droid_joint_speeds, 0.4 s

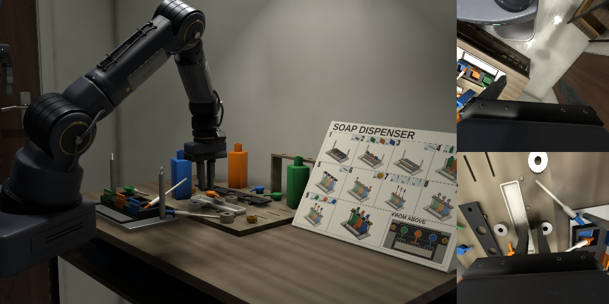R joints 20 42 12 88 -37 51 -44, 520 -312 866, 2 -1 -100, -83 56 -2, 17. L joints -25 -8 -8 110 -20 84 20, 311 230 1123, 0 0 -100, 0 100 0, 110. Torso joints 520. Base. Camera -790 -903 1192, 92 37 -16, 37 -93 0

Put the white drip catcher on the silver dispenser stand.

[0.09, 0.16, 0.01, -0.15, -0.01, 0.02, -0.26, 0.84, 0.00, 0.00, 0.00, 0.00, 0.00, 0.00, 0.00, 0.00, 0.000, 0.000, 0.000, 0.000]
